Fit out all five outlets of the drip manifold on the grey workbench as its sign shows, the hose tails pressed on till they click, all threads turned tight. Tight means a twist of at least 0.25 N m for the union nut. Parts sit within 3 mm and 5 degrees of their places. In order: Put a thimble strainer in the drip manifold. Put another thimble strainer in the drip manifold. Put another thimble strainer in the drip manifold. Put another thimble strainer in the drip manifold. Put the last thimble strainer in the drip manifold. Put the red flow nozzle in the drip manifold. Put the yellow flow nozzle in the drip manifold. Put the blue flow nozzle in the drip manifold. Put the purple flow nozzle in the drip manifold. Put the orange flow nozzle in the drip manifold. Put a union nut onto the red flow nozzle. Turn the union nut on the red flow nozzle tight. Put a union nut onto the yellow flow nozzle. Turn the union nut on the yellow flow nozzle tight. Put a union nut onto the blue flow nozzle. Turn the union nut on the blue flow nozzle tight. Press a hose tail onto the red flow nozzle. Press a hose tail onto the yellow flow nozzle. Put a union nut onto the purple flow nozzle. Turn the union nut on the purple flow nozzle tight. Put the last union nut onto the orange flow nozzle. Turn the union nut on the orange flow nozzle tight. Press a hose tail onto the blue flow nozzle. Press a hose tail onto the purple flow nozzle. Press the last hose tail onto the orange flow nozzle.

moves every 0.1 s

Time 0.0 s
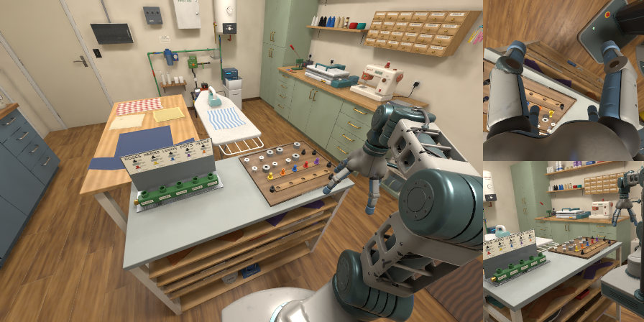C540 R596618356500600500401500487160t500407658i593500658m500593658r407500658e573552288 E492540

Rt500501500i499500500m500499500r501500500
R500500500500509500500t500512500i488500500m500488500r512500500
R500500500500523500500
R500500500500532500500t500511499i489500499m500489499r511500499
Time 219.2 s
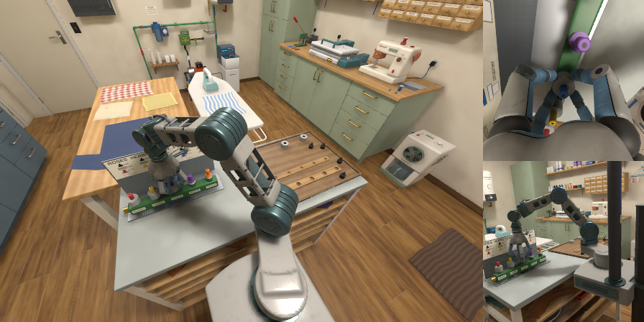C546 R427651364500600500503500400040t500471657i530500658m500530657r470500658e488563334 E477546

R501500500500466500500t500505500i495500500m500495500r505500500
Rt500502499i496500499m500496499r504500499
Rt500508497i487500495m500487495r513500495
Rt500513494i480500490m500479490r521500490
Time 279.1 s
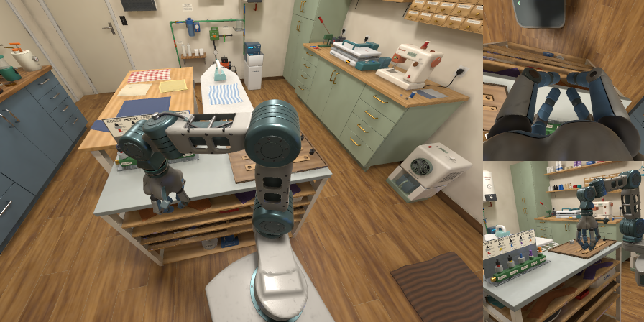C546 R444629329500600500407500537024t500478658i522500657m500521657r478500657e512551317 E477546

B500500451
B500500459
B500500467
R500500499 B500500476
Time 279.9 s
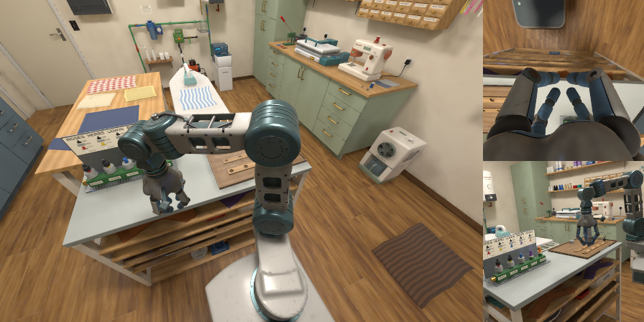C546 R444629329500600500407500537024t500478658i522500657m500521657r478500657e513551318 E477546

B533500501
B545500502
B554500503
B559500503
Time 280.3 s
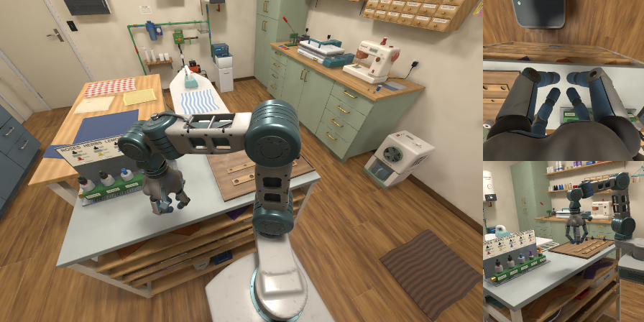C546 R444629329500600500407500537024t500478658i522500657m500521657r478500657e515551315 E477546

B560500502
B558500501
B552500500
B543500500
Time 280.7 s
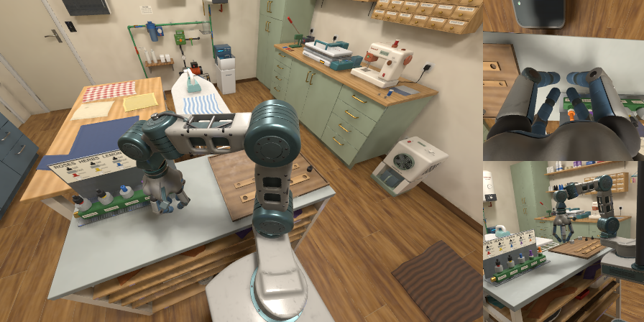C546 R444629329500600500407500537024t500478658i522500657m500521657r478500657e515551315 E477546

B530500500
B516500500
hold
hold
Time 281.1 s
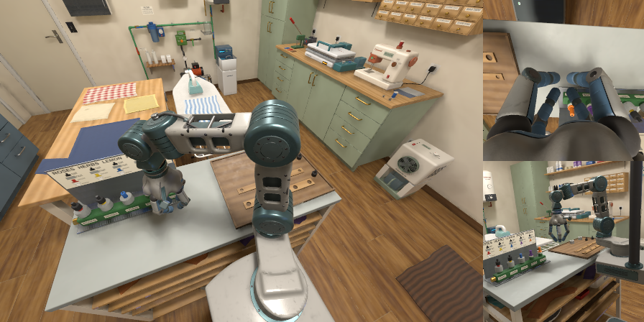C546 R444629329500600500407500537024t500478658i522500657m500521657r478500657e513551318 E477546

hold
hold
B500500500 E502500
E515500
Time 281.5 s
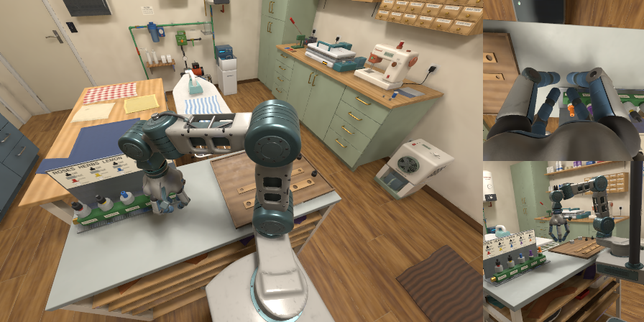C546 R444629329500600500407500537024t500478658i522500657m500521657r478500657e514551317 E477546

E533500
E542500
E534500
hold
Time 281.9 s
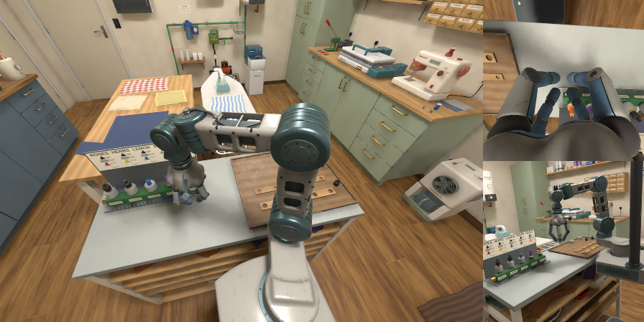C546 R460629337500600500414500551024t500478658i522500657m500521657r478500657e527551314 E486546

hold
hold
hold
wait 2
R508502506t500495500i505500500m500505500r496500500
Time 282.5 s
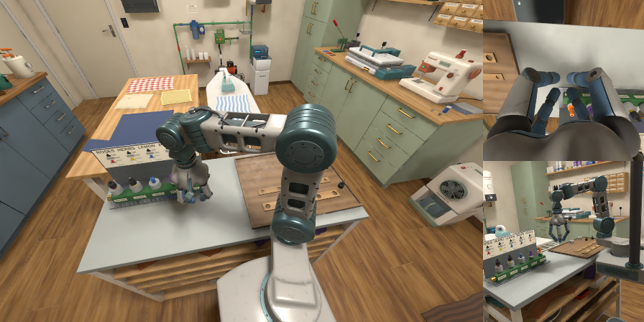C546 R461629337500600500415500553024t500478658i522500657m500521657r478500657e528551314 E487546

R518504513t500485500i515500500m500515500r486500500
R529505521t500486500
R535506525
R540508529500501500500
